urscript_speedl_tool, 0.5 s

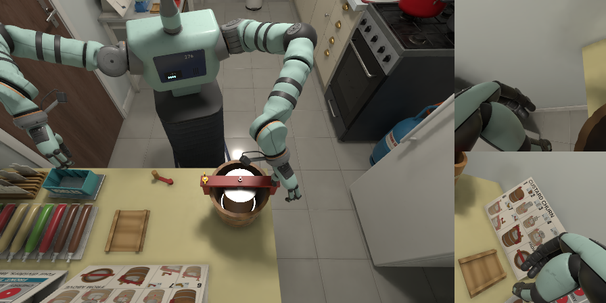R -454 516 307, 1 100 0, 42 0 -91, 17, tips 13 25 104, 18 54 105, 4 54 105. L 149 596 242, 0 100 0, -66 0 75, 42, tips 11 -15 104, 18 -69 105, 3 -69 105. Base. Camera 1608, -1 84 54, 100 2 0

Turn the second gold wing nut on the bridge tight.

speedl(in_tool([0.000, 0.000, 0.000, 0.00, 0.00, 0.00]), a=5) # right
rq_move(202) # right
set_thumb([0.000, 0.000, 0.000]) # right
set_index([0.000, 0.000, 0.000]) # right
set_middle([0.000, 0.000, 0.000]) # right
speedl(in_tool([-0.040, 0.040, 0.001, 0.00, 0.00, -0.23]), a=5) # left
rq_move(100) # left
set_thumb([0.004, 0.012, -0.001]) # left
set_index([0.000, 0.000, 0.000]) # left
set_middle([0.000, 0.000, 0.000]) # left
set_base([0.000, 0.000, 0.000])
